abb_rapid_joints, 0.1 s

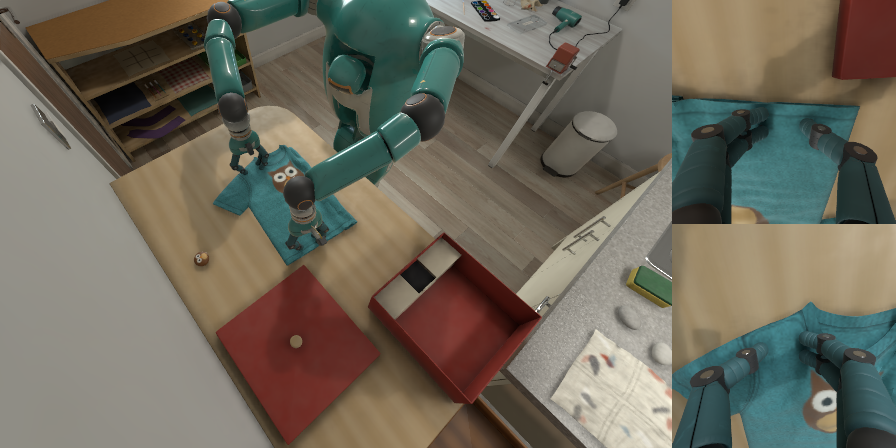R joints 95 34 -85 74 -85 79 71, 519 -56 18, 0 -1 -100, -98 21 -1, 34, tips 0 -26 145, 12 24 146, -12 24 146. L joints 99 49 -107 61 -65 70 13, 584 263 18, -1 0 -100, 98 -22 -1, 34, tips 0 26 145, 12 -25 146, -12 -25 147. Torso joints 486. Base. Camera 821 573 799, -37 -32 -87, -68 74 1
T_ROB_R: MoveAbsJ [94.9,33.7,-85.5,74.4,-84.7,79.2,71.3], vmax, fine, tool0;
T_ROB_R: g_MoveTo 33.6;
T_ROB_R: Set_thumb [0.0,-26.3,145.3];
T_ROB_R: Set_index [11.5,24.3,146.3];
T_ROB_R: Set_middle [-11.5,24.4,146.2];
T_ROB_L: MoveAbsJ [99.1,48.6,-106.5,61.1,-65.0,70.0,13.4], vmax, fine, tool0;
T_ROB_L: g_MoveTo 33.9;
T_ROB_L: Set_thumb [0.0,26.0,145.4];
T_ROB_L: Set_index [11.5,-25.0,146.4];
T_ROB_L: Set_middle [-11.5,-25.0,146.6];
Set_torso [486.3];
Set_base [0.0,0.0,0.0];

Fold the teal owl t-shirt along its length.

T_ROB_R: MoveAbsJ [95.1,33.7,-85.6,74.5,-85.0,79.2,71.5], vmax, fine, tool0;
T_ROB_R: g_MoveTo 24.9;
T_ROB_R: Set_thumb [0.0,-21.3,145.3];
T_ROB_R: Set_index [11.5,20.3,146.3];
T_ROB_R: Set_middle [-11.5,20.4,146.2];
T_ROB_L: MoveAbsJ [99.2,48.6,-106.6,61.3,-65.1,69.8,13.5], vmax, fine, tool0;
T_ROB_L: g_MoveTo 24.2;
T_ROB_L: Set_thumb [0.0,21.0,145.4];
T_ROB_L: Set_index [11.5,-20.0,146.4];
T_ROB_L: Set_middle [-11.5,-19.9,146.6];
Set_torso [485.5];
